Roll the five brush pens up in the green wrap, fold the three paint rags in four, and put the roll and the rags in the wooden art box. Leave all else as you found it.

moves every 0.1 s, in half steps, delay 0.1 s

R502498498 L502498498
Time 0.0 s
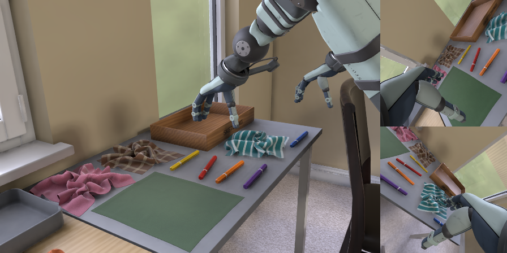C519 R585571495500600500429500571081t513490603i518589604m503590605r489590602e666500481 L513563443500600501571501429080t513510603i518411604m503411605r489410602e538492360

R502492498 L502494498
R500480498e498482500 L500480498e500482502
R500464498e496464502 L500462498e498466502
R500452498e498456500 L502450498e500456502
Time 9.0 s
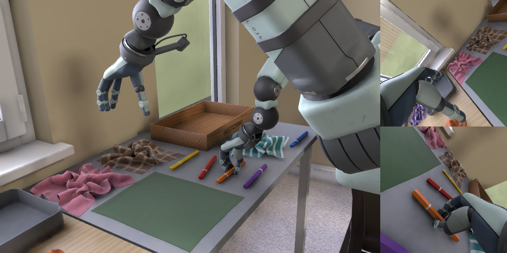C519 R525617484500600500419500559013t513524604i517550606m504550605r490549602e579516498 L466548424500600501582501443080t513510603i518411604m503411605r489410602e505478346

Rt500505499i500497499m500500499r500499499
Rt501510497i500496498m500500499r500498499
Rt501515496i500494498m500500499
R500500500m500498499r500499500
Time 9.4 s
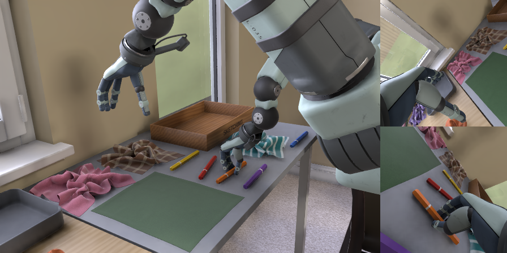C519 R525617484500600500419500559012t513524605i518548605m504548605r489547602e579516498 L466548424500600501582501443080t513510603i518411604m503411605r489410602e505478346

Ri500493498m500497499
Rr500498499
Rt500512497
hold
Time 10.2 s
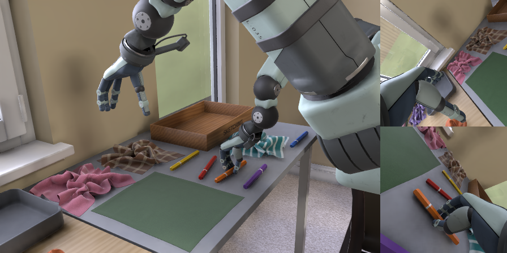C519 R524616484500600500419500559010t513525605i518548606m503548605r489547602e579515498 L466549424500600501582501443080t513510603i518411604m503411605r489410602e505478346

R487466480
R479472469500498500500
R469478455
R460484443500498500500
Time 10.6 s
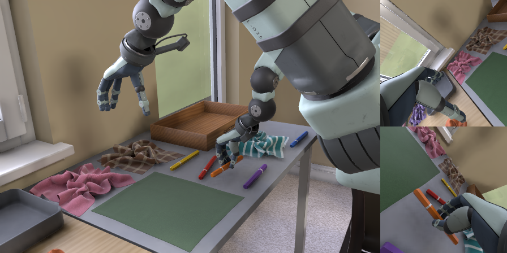C519 R520609477500600500419500558010t513525605i518549606m503548605r489546602e574509492 L466548424500600501582501443080t513510603i518411604m503411605r489410602e505478346

R454488431t500512496i499492497
R450490428500498500500
R452494429
R452500431e444514446
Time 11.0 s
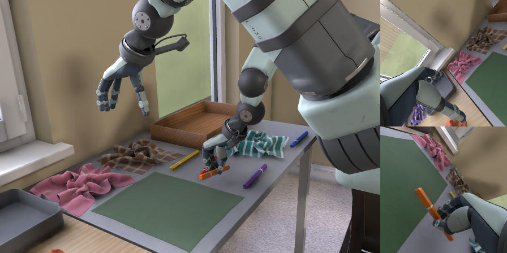C519 R509607462500600500418500557010t512526604i518548606m503548605r489545602e560508479 L465548424500600501582501443080t513510603i518411604m503411605r489410602e505478346

R450504430e446522444
R450508428
R452512429500498502500
R460516439
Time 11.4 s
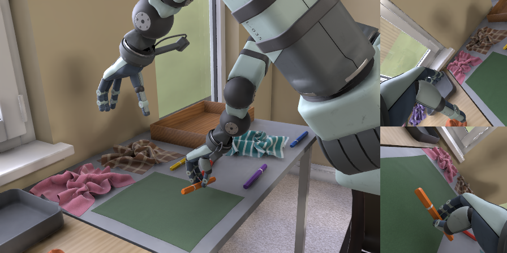C519 R500608449501600500418500557010t512526604i518548606m503548605r489545602e551511469 L466549424500600501582501443080t513510603i518411604m503411605r489410602e505478346

R469516453
R479520469
R489522482
R496520492
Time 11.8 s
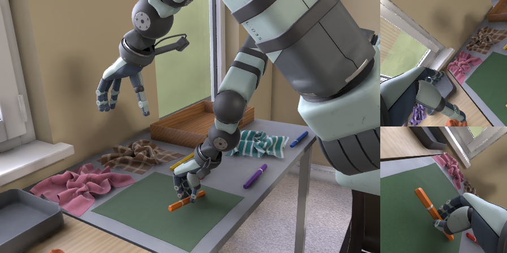C519 R493613439500600500418500557010t512526604i518548606m503548605r489545602e545516459 L465548423500600501582501443080t513510603i518411604m503411605r489410602e505478346

R498518496t502511497i499492497
R500512496
hold
hold
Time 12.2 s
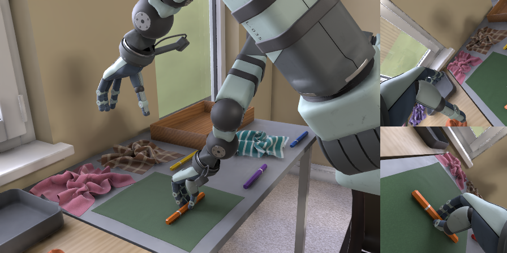C519 R492616438500600500417500557010t513526604i518548606m503548605r489546602e543519457 L465548424500600501582501443080t513510603i518411604m503411605r489410602e505478346

R504502502
hold
hold
hold
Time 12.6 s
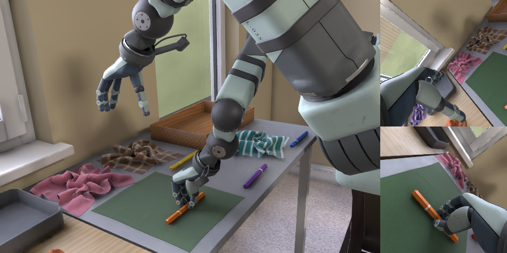C519 R492616438500600500417500556010t513526604i518548605m503548605r489546602e543520457 L466548424500600501582501443080t513510603i518411604m503411605r489410602e505478346

hold
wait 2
R502498500
hold
hold
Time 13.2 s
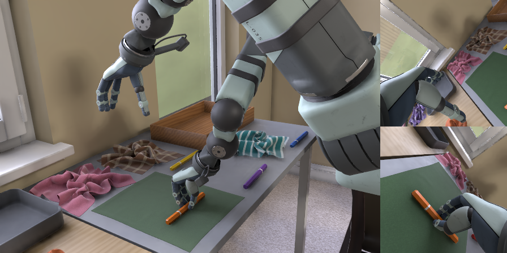C519 R492616438500600500417500556010t513526604i518548606m503548605r489546602e543519457 L465549424500600501582501443080t513510603i518411604m503411605r489410602e505478346

hold
Rt501507498i499496498m500499499
Rt500501500i500499500m500499500r500499500
Rt500499500i500501500m500501500r500501500
hold
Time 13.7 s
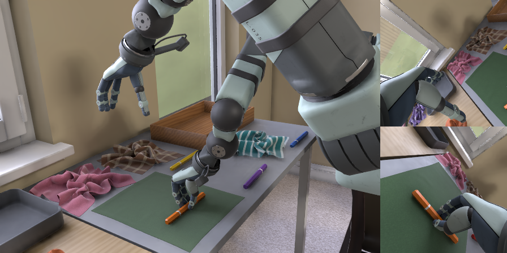C519 R492616438500600500417500557011t513525604i517548605m503548605r489546602e543519457 L465548424500600501582501443080t513510603i518411604m503411605r489410602e505478346

Rt500499500i500501500m500502500r500502500
Ri500501500r500502500
Rt500496500i500504500m500504500r500505500
Rt500493500i500510500m500509500r500508500
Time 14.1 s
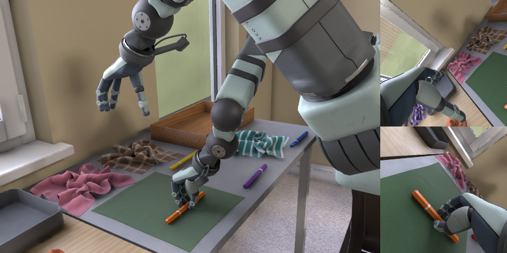C519 R492616438500600500418500557014t513524605i518550606m503550605r489548602e543519457 L465548424500600501582501443080t513510603i518411604m503411605r489410602e505478346

Rm500509500r500508500
Rt500497500r500509500
Rt500501500
hold
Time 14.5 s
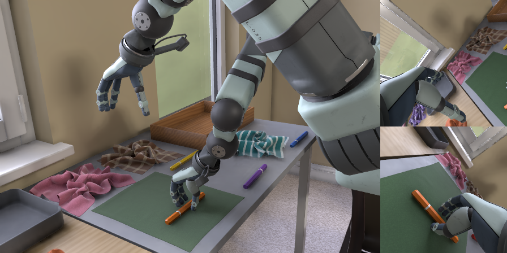C519 R492616438500600500418500557029t512518605i518559606m503559605r489557602e543519457 L465548424500600501582501443080t513510603i518411604m503411605r489410602e505478346

Rt500501500
hold
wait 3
R504500502
hold
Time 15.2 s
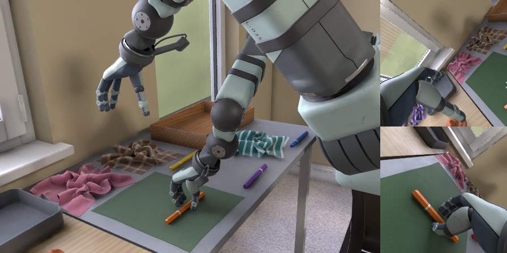C519 R492616438500600500418500557028t513519605i518560606m503560605r489560602e543519457 L465548424500600501582501443080t513510603i518411604m503411605r489410602e505478346

hold
hold
R504482504
R506466508t500499500i500501500m500501500r500501500
R508458514
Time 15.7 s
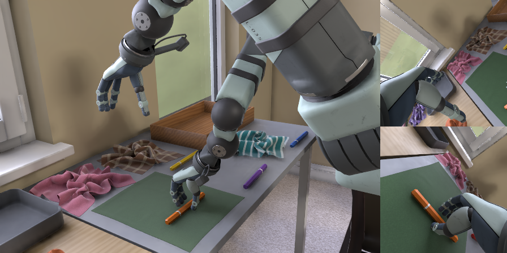C519 R493615439500600500418500557028t513519605i518560606m503560605r489560602e544518458 L465549424500600501582501443080t513510603i518411604m503411605r489410602e505478346

R511458522
R515462540500496500500t500499500m500501500r500501500
R520466559500492500500
R526470577500490500500t500498500i500501500m500501500
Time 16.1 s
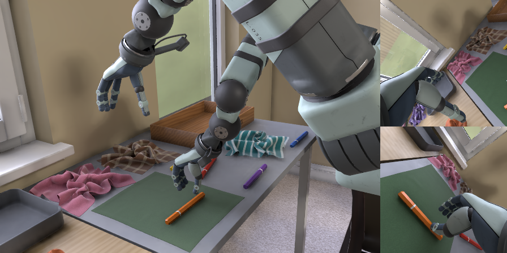C519 R494606444500600500417500555030t512518605i518561606m503561605r489561602e548511463 L465548423500600501582501443080t513510603i518411604m503411605r489410602e505478346

R531474587500488500500t500499500e565480582
R531482587500486500500t500499500i500502500m500501500r500501500e569494582
R529492585500486500500m500501500
R531504587500488500500
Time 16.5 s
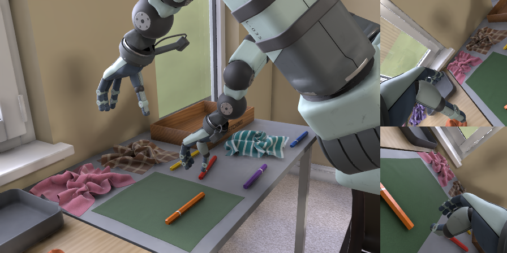C519 R500601462500600501412499548032t512517605i518562606m503562605r489562602e561506480 L466548424500600501582501443080t513510603i518411604m503411605r489410602e505478346

R531512589500488500500
R531520589500486500500
R529526585500488500500
R524528567500490500500
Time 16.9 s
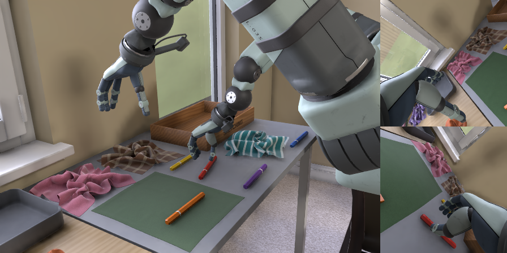C519 R505604481500600500408500539033t512517605i518563606m503562605r489563602e576509493 L466548424500600501582501443080t513510603i518411604m503411605r489410602e505478346

R517528547502494500500
R511528526
R504526510
R504526504e496526506
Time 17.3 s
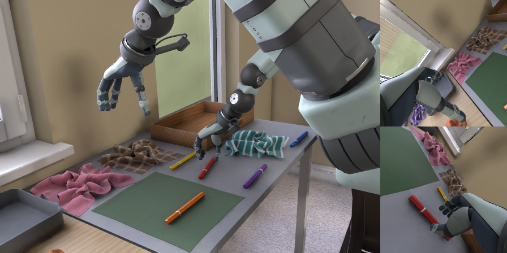C519 R509610493500600500406500534033t512517605i518563606m503562605r489563602e582513499 L466548424500600501582501443080t513510603i518411604m503411605r489410602e505478346

R504526502
R502520502500500500500
R502514500
R502508498
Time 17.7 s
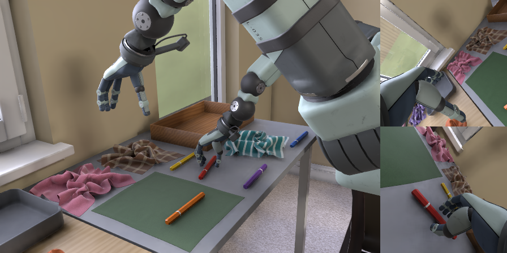C519 R509615494500600500406500534033t512517605i518563606m503562605r489563602e581518500 L466548424500600501582501443080t513510603i518411604m503411605r489410602e505478346

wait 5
R500498498
hold
R500498498
hold
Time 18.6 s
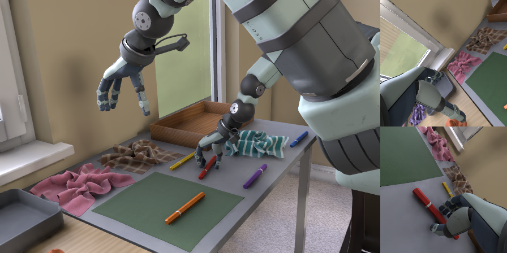C519 R509617494500600500406500534033t512517605i518563606m503562605r489563602e581518500 L466548424500600501582501443080t513510603i518411604m503411605r489410602e505478346

hold
Rt500504500i500494500m500496500r500497500
Rt500506500i500493500m500495500r500495500
Ri500493499m500495500
Rt500505500i500493499m500495500r500495500
Rt500504500i500494500m500495500r500496500
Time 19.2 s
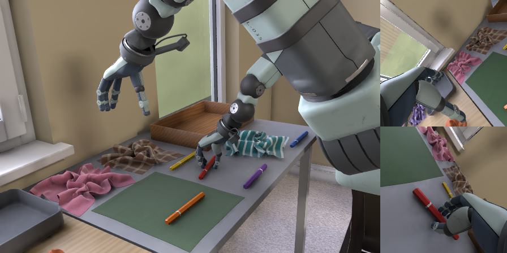C519 R509617494500600500406500534023t512521605i518557606m503558605r489559602e581518500 L466548424500600501582501443080t513510603i518411604m503411605r489410602e505478346

Rt500504500m500495500r500496500
Rt500504500i500495500m500495500r500496500
Rt500505500i500494500m500495500r500496500
Rt500500499i500498500m500495500r500495500
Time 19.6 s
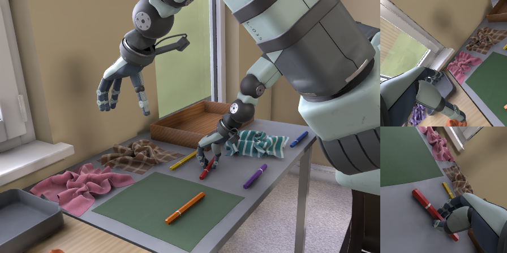C519 R509617494500600500406500534014t512525605i518551606m503552605r489554602e581518500 L466548424500600501582501443080t513510603i518411604m503411605r489410602e505478346

Rt500502499i500497499m500499499r500495500
Rt501507498i499495498m500499499r500493500
Rt501513497i499494498m500499499r500494500
Rt501515496i499493498m500497499r501499500
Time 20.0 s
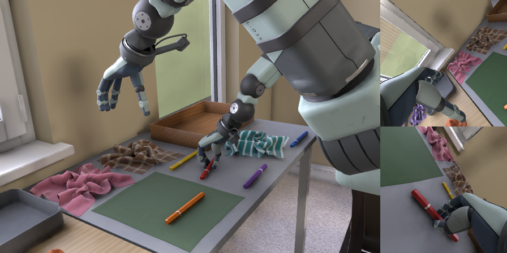C519 R509617494500600500406500534012t512525605i518549606m503550605r489548602e581518500 L466548424500600501582501443080t513510603i518411604m503411605r489410602e505478346

Ri500492497r501498499
Rr501497499
Rr500497499
hold
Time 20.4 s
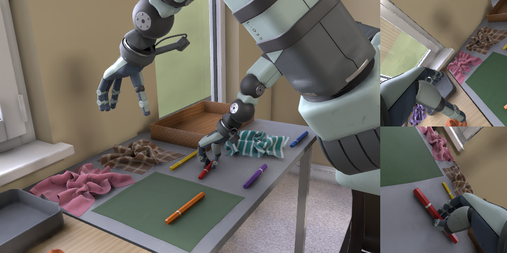C519 R509617494500600500406500534010t513526605i518549606m503549605r489547603e581518500 L466548424500600501582501443080t513510603i518411604m503411605r489410602e505478346

hold
R500484496
R498470492
R494466488
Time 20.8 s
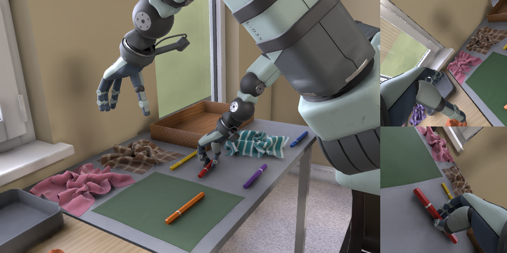C519 R509614493500600500406500534010t513526605i518549606m503549605r489547602e581518499 L466549424500600501582501443080t513510603i518411604m503411605r489410602e505478346

R489466480
R485470462500504500500
R478472445500510500500
R474476427500514500500
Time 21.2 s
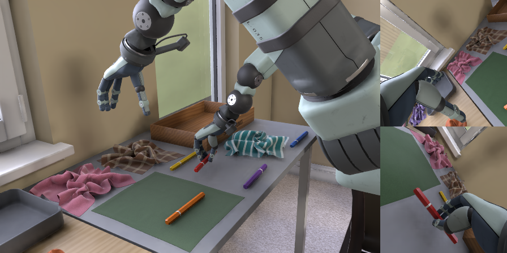C519 R506608487500600500407500536010t513526605i518549606m503549605r489547602e579513497 L466548424500600500582501443080t513510603i518411604m503411605r489410602e505478346

R469480417500516500500
R469486415500514500500
R471492415500514500500e432502444
R471498413500514500500
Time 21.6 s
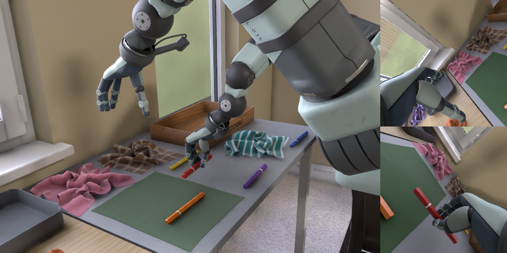C519 R499604467500600501412500548010t513526605i518549606m503549605r489547602e563509483 L465548424500600501582501443080t513510603i518411604m503411605r489410602e505478346

R471506413500512500500
R471510415500510500500
R473514419500510500500
R478514437500508502500t499513496r501497499
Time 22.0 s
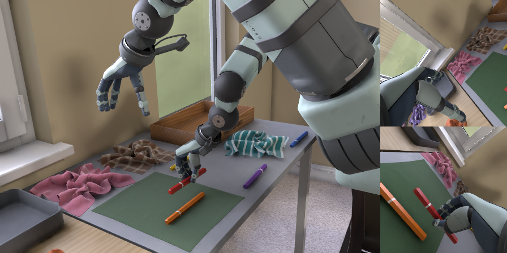C519 R494606451501600501416500554010t513526605i518549606m503549605r489547602e552511471 L465549424500600501582501443080t513510603i518411604m503411605r489410602e505478346

R485514456
R491514474
R494514486
R496514492
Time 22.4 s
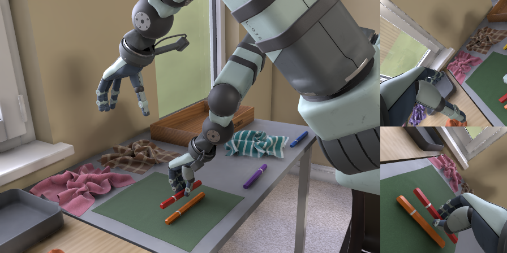C519 R490610442500600501417500557010t513526605i518549606m503549605r490547603e546515461 L465548424500600501582501443080t513510603i518411604m503411605r489410602e505478346

R498512494
R498510494
R500508496
hold
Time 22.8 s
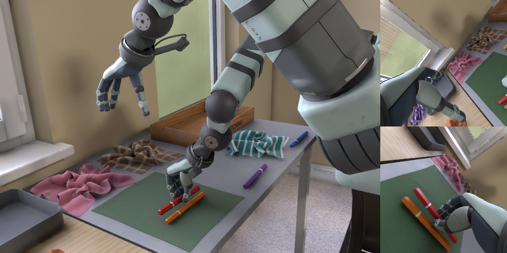C519 R489612441500600501417500556010t513526605i518549606m503549605r490547603e544518459 L465549424500600501582501443080t513510603i518411604m503411605r489410602e505478346

hold
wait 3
R504498502
hold
hold
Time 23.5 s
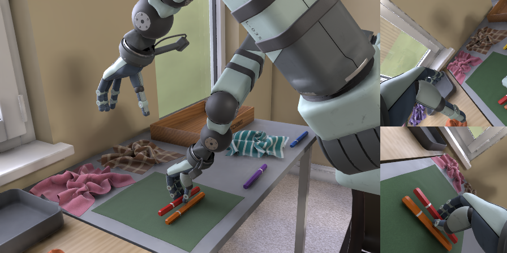C519 R489613441500600501417500556010t513526605i518549606m503549605r490547603e544518459 L465548424500600501582501443080t513510603i518411604m503411605r489410602e505478346

hold
R502500502500498500500
R502500502500494500500i499493498r500496498
R502500500
hold
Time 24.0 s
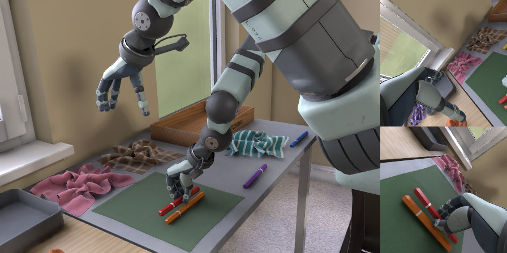C519 R489613441500600501416500554010t513526605i518549606m503549605r489546602e544518460 L465548424500600501582501443080t513510603i518411604m503411605r489410602e505478346

hold
hold
Rt500506499i500496499m500499500r500499499
Rt500501500i501500500m500500501r501500500
Rt500499500i500501500m500501500r500501500
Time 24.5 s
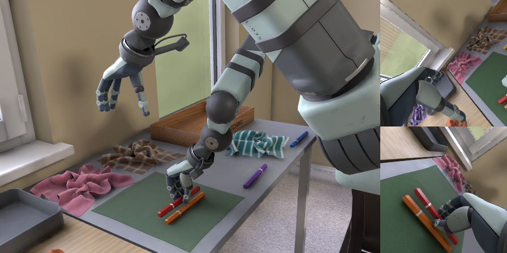C519 R489613441500600501416500554011t513526605i517550606m503549605r489546602e544518460 L465548424500600501582501443080t513510603i518411604m503411605r489410602e505478346

Rr500501500
Rt500499499i499501499m500502499r500501500
Ri500501500r500502500
Rt500495500i500505500m500505500r500505500
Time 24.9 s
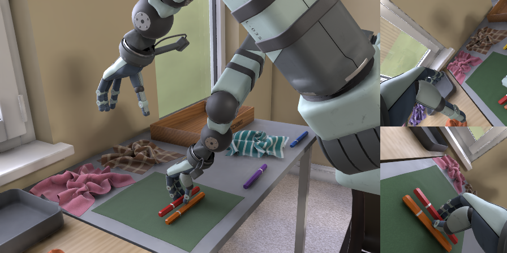C519 R489613441500600501416500554014t513524605i517551606m503551605r489548602e544518460 L465548424500600501582501443080t513510603i518411604m503411605r489410602e505478346

Rt500493500i500509500m500508500r500507500
Rt500495500m500508500r500508500
Rt500498500r500508500
Rr500506500
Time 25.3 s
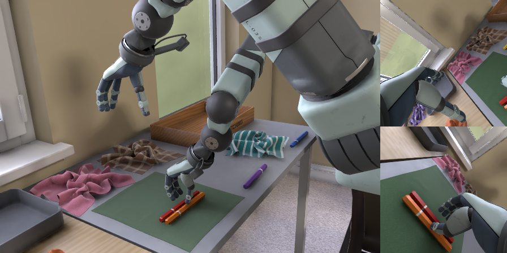C519 R489613441500600501416500554028t513518604i517560606m503559605r489557602e544518460 L465548424500600501582501443080t513510603i518411604m503411605r489410602e505478346

hold
hold
Ri500499500
hold
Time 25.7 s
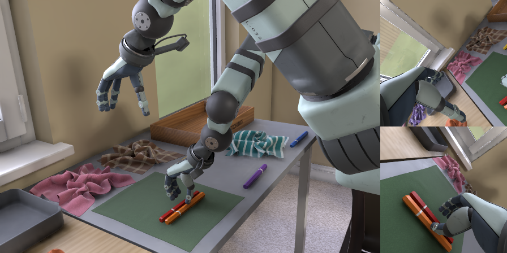C519 R489613441500600501416500554029t513519605i517560606m503560605r489560602e544518460 L465548424500600501582501443080t513510603i518411604m503411605r489410602e505478346

hold
R504490504i500501500r500501500
R504482508t500499500m500501501
R502478514
R503476524i500501500r500501500
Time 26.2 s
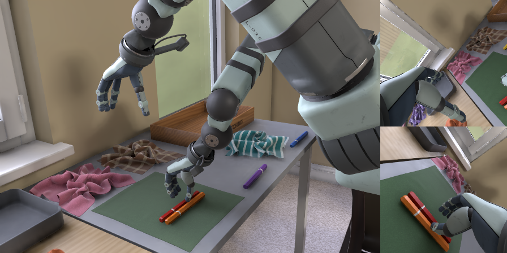C519 R489611442500600501416500554029t513519605i517560606m503560605r489561602e545517461 L465549424500600501582501443080t513510603i518411604m503411605r489410602e505478346

R505472542m500501500
R506472560t500499500e529484547
R506470578i500501500r500501500e538484555
R509472588500502500500e544484557
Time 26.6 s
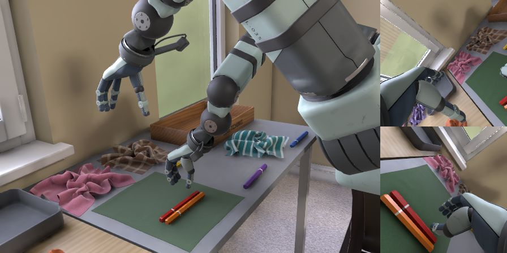C519 R489606450500600501416499554031t513518605i517561606m503561606r489562602e549512467 L465548423500600501582501443080t513510603i518411604m503411605r489410602e505478346

R509476594t500499500i500501500m500501500
R509482594
R507490592
R507500590500502500500
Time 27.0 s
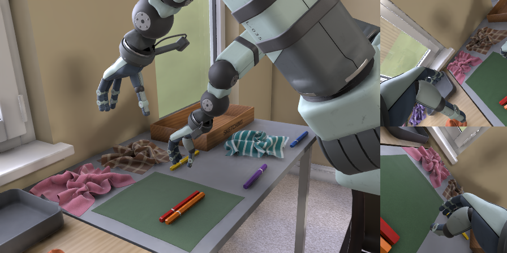C519 R490601470500600501416500555033t513517605i517562606m503562606r489562602e559509479 L466548424500600501582501443080t513510603i518411604m503411605r489410602e505478346

R507510594
R507516598
R507520594
R509524584
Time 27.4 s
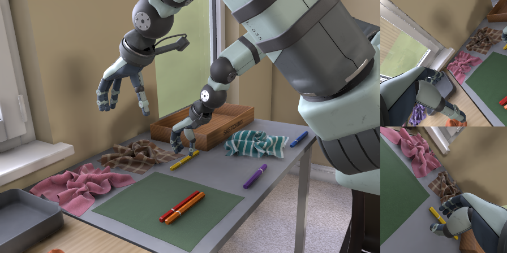C519 R491603494500600500417500555033t513517605i517562606m503562606r489562602e567513489 L466548424500600501582501443080t513510603i518411604m503411605r489410602e505478346

R506524566500502500500e511534520
R503522546
R503524524
R502526510
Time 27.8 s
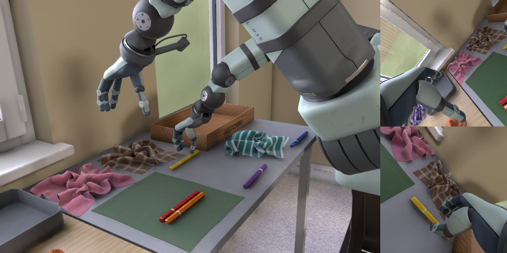C519 R491608506500600500417500556033t513517605i517562606m503562606r489562602e569518492 L466549424500600501582501443080t513510603i518411604m503411605r489410602e505478346

R502526506
R502526504
R502520502
R502516500
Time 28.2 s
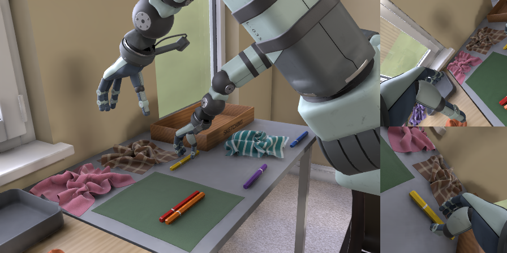C519 R491614508500600500417500556033t513517605i517562606m503562606r489562602e567522492 L466548424500600501582501443080t513510603i518411604m503411605r489410602e505478346

hold
hold
R502498498
hold
hold
